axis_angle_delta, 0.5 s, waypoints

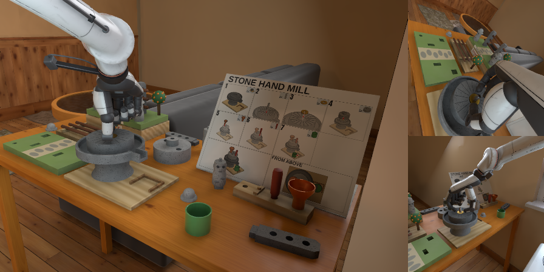R 517 186 121, 0 4 -100, 77 64 3, 19, tips 24 38 155, 24 95 157, 9 61 105, -14 57 93, -31 56 83. Camera 5 -411 414, 80 49 -35, 53 -84 5

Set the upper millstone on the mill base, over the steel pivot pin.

position: 0.1 0.0 4.1; gripper: 1.9; thumb: -0.1 0.0 0.0; index: 0.0 0.0 0.0; middle: 0.0 0.0 0.0; ring: 0.0 0.0 0.0; little: 0.1 -0.1 0.1
